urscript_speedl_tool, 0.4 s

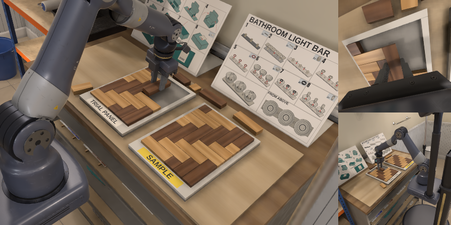R 16 677 951, -8 99 9, 68 12 -73, 34. Base. Camera 741, 5 65 76, 100 -8 0

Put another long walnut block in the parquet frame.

speedl(in_tool([-0.006, 0.000, 0.034, 0.00, 0.00, 0.00]), a=5)
rq_move(252)
set_base([0.000, 0.000, 0.000])
